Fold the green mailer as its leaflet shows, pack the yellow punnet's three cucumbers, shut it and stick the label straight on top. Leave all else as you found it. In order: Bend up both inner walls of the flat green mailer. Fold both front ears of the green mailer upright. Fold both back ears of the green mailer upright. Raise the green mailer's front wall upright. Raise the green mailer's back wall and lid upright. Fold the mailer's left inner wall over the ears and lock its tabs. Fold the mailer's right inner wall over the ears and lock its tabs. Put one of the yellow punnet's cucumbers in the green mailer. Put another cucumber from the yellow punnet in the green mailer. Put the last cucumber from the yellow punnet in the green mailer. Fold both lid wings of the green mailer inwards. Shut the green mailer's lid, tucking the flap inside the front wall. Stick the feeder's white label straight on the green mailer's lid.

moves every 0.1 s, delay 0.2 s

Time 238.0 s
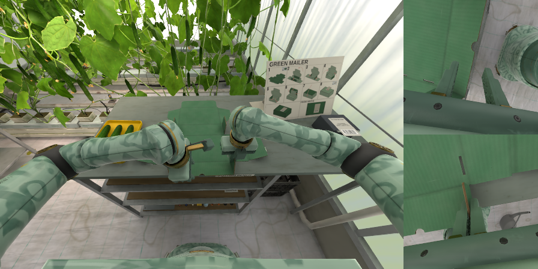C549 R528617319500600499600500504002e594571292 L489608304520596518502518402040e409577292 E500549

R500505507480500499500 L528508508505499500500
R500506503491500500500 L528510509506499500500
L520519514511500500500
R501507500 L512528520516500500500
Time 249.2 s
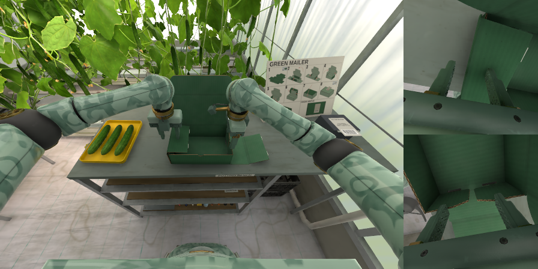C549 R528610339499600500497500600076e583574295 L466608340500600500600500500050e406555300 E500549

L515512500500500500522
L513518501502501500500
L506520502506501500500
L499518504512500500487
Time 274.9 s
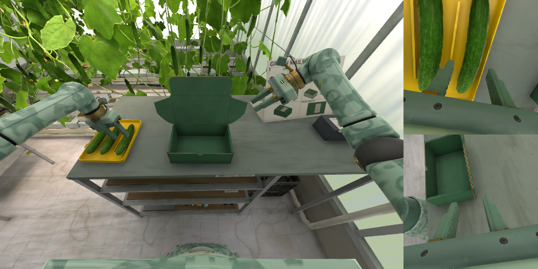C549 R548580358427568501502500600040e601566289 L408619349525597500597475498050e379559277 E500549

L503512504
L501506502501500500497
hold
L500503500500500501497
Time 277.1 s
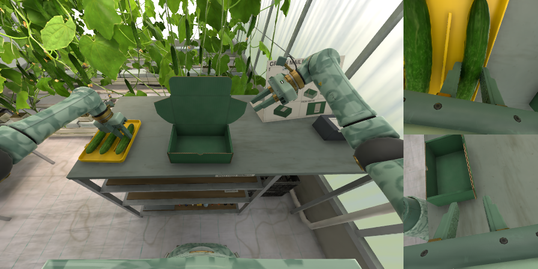C549 R548580358427568501502500600040e601566289 L410622352527596499596473498031e384562281 E500549

L540465489507520507497
L542468489507522507500
L538475488508523507500
L531482487508524508500
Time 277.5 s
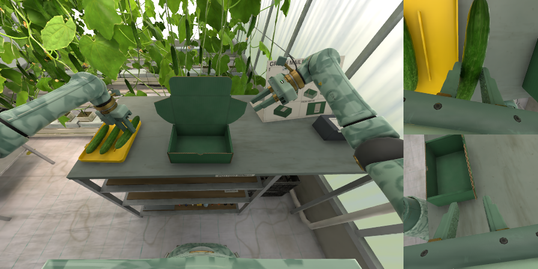C549 R548580358427568501502500600040e601566289 L422608349519598502595482476030e382557281 E500549

L524488486508525508500
L522491486508525508500
L521492486508525508500
L521492486508525508500
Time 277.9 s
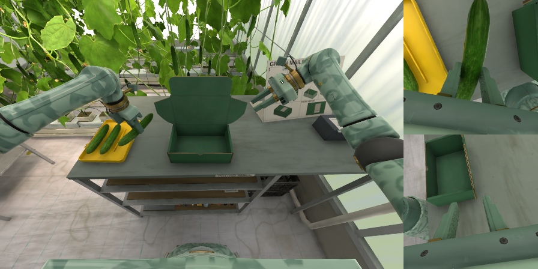C549 R548580358427568501502500600040e601566289 L434602344509599509582498443030e383555283 E500549

L521492487508525508500
L522492487508524508500
L528495491507521507500
L536498496506519506500
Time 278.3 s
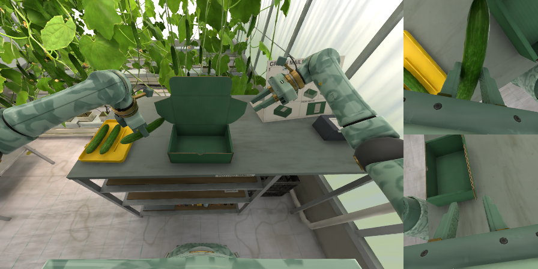C549 R548580358427568501502500600040e601566289 L443599339502598519556515419030e384555284 E500549

L545502501505516505500
L550503504504513504500
L552504505504512504500
L552504505505512504500
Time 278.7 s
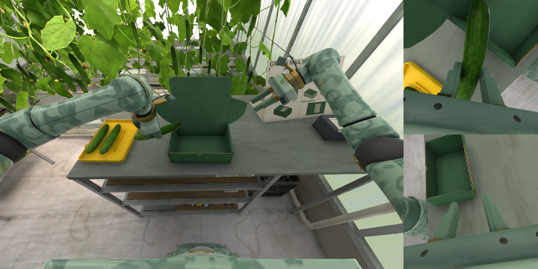C549 R548580358427568501502500600040e601566289 L459599337500596527532526409030e392556290 E500549

L552504505505513504500
L551504505505513504500
L552504505505513504500
L549504505504511503500
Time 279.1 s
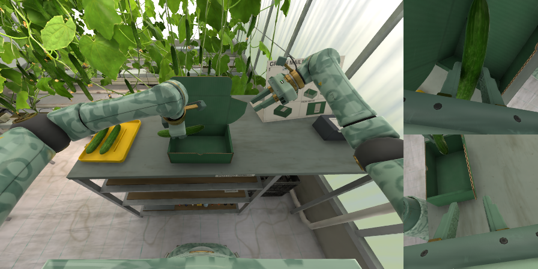C549 R548580358427568501502500600040e601566289 L480601340499594533513533406030e410558300 E500549

L531502503503507502500
hold
hold
L499499499500500499500
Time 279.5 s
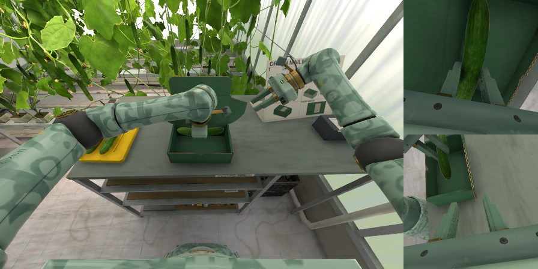C549 R548580358427568501502500600040e601566289 L496603341500593537499537407030e426559304 E500549

L500502501
L500515507
L499530514
L499540517
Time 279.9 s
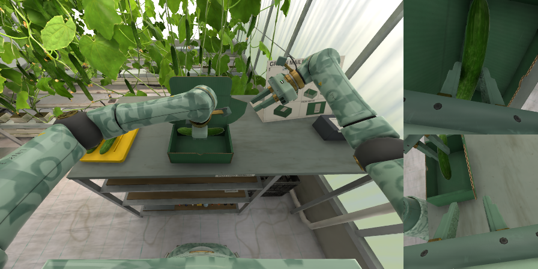C549 R548580358427568501502500600040e601566289 L496604342500593537499537407030e426560304 E500549

L500541517
L500531512
L500520507
L500511504
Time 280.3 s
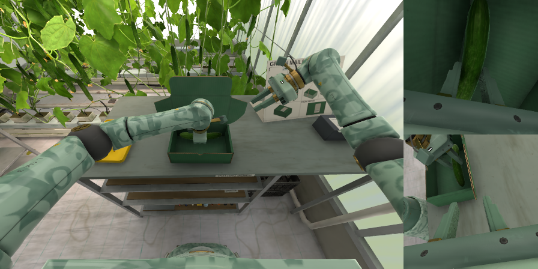C549 R548580358427568501502500600040e601566289 L496620349500593537500537407030e429568301 E500549

L500508502
L500503501
hold
hold
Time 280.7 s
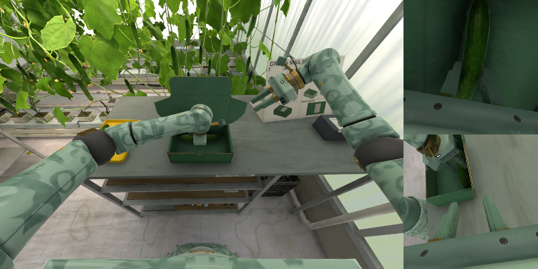C549 R548580358427568501502500600040e601566289 L496625351500593537500537407030e430571300 E500549

hold
hold
hold
L500498499
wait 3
L500500499500500500508
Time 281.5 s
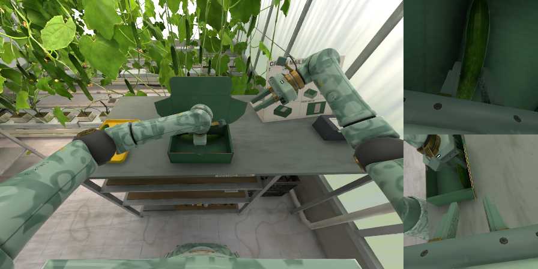C549 R548580358427568501502500600040e601566289 L496624351500593537500537407030e430571300 E500549

hold
hold
hold
L500488495
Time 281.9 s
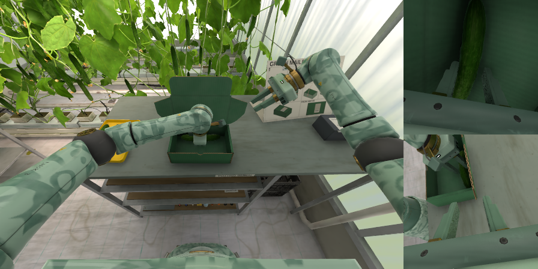C549 R548580358427568501502500600040e601566289 L496624351500593537500537407038e430571300 E500549

L500468486
L499451480
L498447477
L489456480497495498522
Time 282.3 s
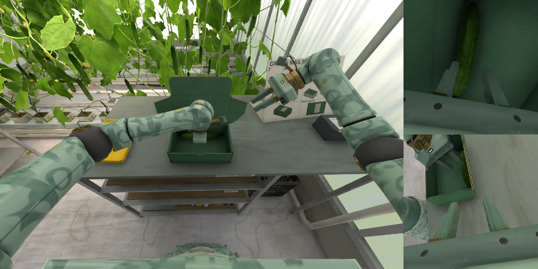C549 R548580358427568501502500600040e601566289 L496616347501593537500537407038e429569301 E500549

L471472485493488494500
L456486489489481491500
L449491490487478490500
L448492491486477489500
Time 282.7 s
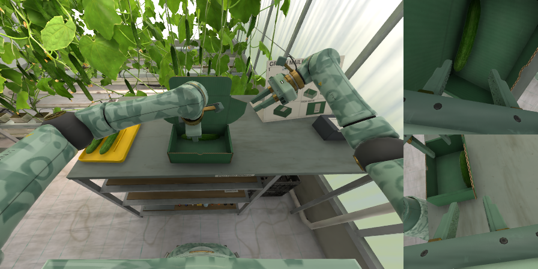C549 R548580358427568501502500600040e601566289 L489601340502595533511532406060e421559303 E500549

L448493491486477489500
L447494492488477490500e454498475
L448496493490478491500
L449500495493479494500
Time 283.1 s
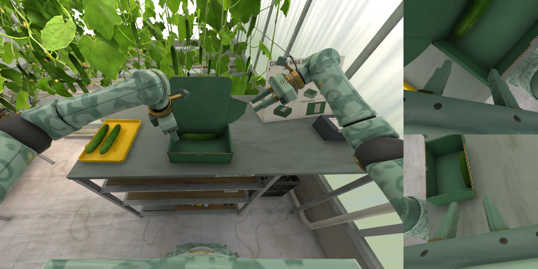C549 R548580358427568501502500600040e601566289 L468597337509598517544511411060e402556297 E500549

L450503499496479497500
L451505502498480499500
L451506503500480500500
L450506503500480500500
